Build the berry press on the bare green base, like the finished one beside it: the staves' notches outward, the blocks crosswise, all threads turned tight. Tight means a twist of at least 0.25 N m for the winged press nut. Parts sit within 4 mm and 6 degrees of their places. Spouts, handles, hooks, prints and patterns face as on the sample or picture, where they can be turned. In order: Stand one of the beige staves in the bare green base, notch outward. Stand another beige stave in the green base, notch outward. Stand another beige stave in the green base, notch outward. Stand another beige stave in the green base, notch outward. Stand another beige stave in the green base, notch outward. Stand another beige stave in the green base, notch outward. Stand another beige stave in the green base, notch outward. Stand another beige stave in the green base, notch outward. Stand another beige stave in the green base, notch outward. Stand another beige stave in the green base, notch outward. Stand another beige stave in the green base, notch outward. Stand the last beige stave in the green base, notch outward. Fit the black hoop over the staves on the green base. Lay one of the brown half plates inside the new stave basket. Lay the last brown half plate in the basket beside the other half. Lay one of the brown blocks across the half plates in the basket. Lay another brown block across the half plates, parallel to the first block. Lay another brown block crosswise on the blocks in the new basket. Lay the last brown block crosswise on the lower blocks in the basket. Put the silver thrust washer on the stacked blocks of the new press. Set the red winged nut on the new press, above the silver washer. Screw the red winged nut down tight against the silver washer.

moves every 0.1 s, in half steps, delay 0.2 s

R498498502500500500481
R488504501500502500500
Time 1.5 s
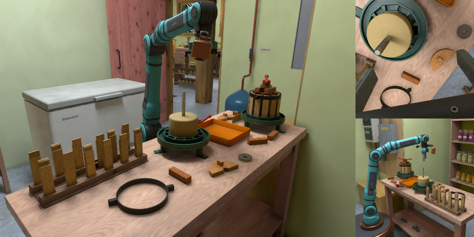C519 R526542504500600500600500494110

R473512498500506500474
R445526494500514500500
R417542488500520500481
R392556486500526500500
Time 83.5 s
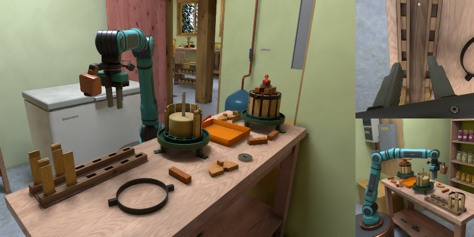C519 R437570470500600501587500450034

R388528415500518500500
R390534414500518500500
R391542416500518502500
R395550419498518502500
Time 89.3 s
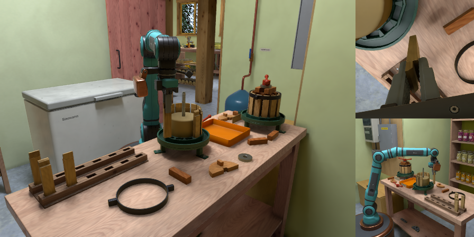C519 R496574478500600499535499406013

R569516544
R542514531
hold
hold
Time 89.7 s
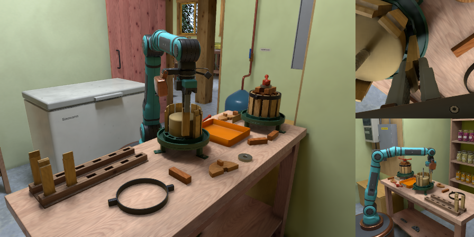C519 R511576486499600500529500404013

R501498504
hold
hold
hold
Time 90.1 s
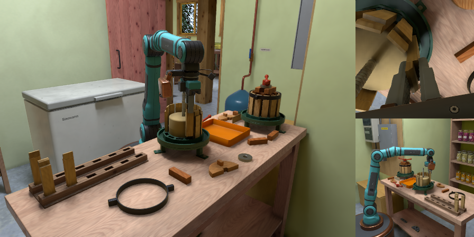C519 R513577488500600500529500404013

hold
R495496503
hold
hold
R497498503
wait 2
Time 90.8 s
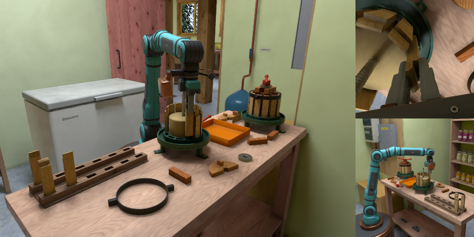C519 R513578488500600500529500404013

hold
R498506502
R498514502
R498526502
R498530500
R498532500
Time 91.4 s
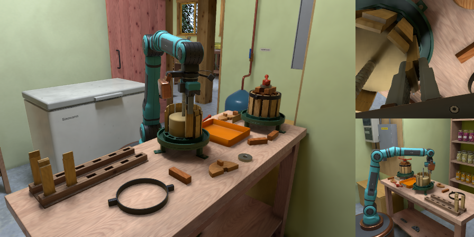C519 R513579488500600500529500404013

R498530500
R498526502
R498518502
R498510502
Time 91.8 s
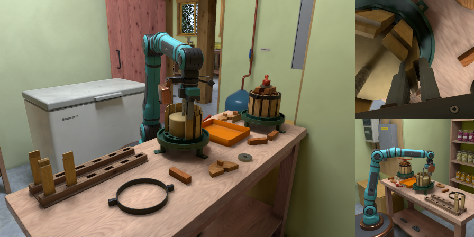C519 R513585488500600500529500404013

hold
hold
R498500502500500500521
hold
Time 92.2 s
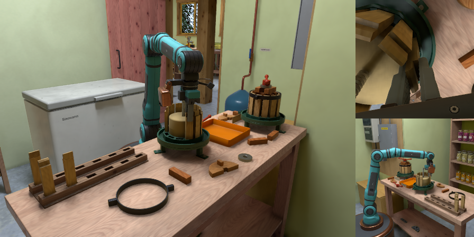C519 R513586488500600499529500404013

hold
hold
R497494503
R497480503
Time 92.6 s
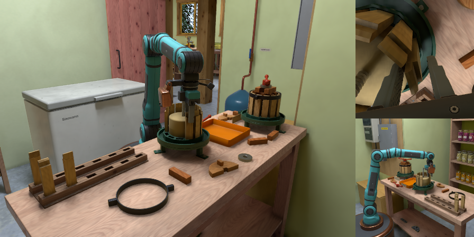C519 R513587488500600500529500404034

R497462503
R496438501
R491422496
R467418481498496500500
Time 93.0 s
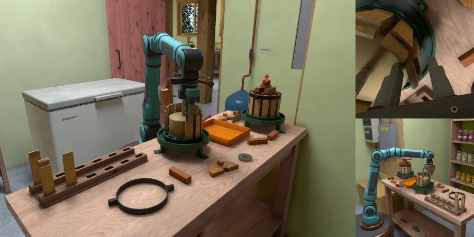C519 R513583488500600500529500404034

R440424462500490500500
R409440445500486500500
R393456434500484500500
R381470429500482500500
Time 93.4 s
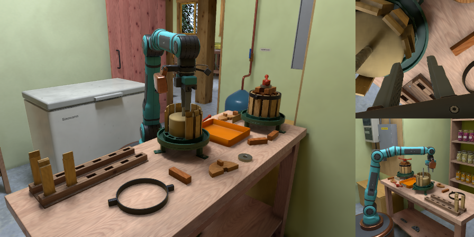C519 R505570483500600499533500406034

R376482426500482500500
R373490422500482500500
R373496422500482500500
R375502422498482500500
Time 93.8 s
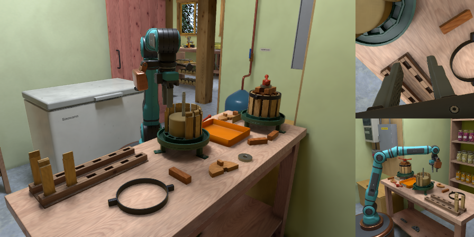C519 R486567471500600500542500409034

R376506424498482500500
R376510424498482500500
R376514424500482502500
R376516424500482502500
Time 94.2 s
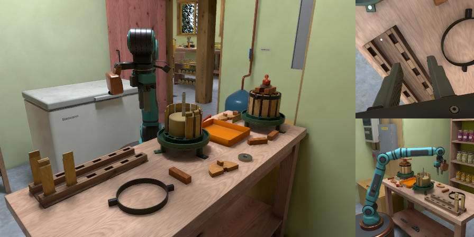C519 R466568458500600499551499414034

R376520424500482502500
R378522425500482500500
R378526425498482500500
R380530425498482500500
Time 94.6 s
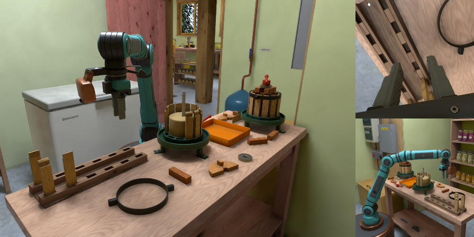C519 R447571445500600500560500420034

R381536427498482500500
R383544428500482500500
R388554431500482500500
R407566443500486502500
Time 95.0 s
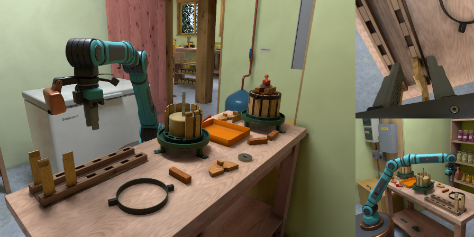C519 R427577433501600500568499426034

R429576457500490502500
R460580476
R481580490498496500500
R495572497498498500500
